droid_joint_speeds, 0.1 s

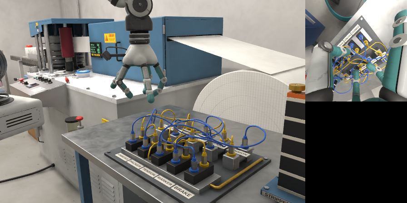R joints 50 8 118 -1 55 -24, 337 -333 1011, -2 1 -100, 90 -43 -2, 56, tips 0 -36 138, 113 -37 129, 21 29 138, -21 29 138, -111 -36 131. Torso joints 654. Base. Camera -289 -756 1189, 82 50 -26, 51 -86 -3

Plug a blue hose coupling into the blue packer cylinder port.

[-0.51, 0.31, -0.35, 0.08, 0.20, 1.63, 0.70, 0.000, 0.012, 0.008, -0.008, 0.005, 0.009, -0.003, -0.005, 0.014, 0.007, -0.003, 0.013, 0.012, 0.001, 0.010, 0.000, 0.000, 0.000, 0.00]
